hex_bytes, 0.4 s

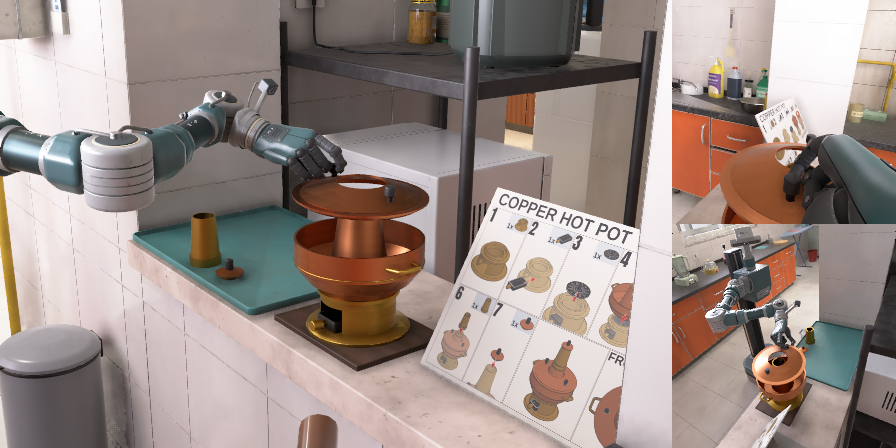R -3 377 1421, 67 74 9, 54 -40 -74, 31, tips 16 16 108, 16 77 109, 6 45 63, -10 43 56, -22 42 51. Base. Camera 629, 0 31 95, 100 0 0

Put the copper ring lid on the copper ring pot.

7E47E8829800800800D6B7EA8057F88087FA7F4800800800800800800800800800800800800
